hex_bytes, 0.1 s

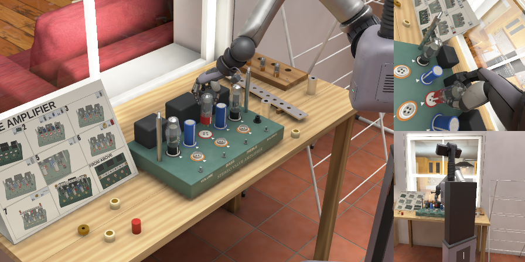R 46 898 1566, 0 100 0, -97 0 23, 28, tips 12 18 104, 20 58 105, 5 59 105, -8 36 47. Base. Camera 1080, 1 54 84, 100 -2 0

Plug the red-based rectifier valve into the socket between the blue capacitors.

80A7FF81C800800800D57800800800800800800800800800800800800800800800
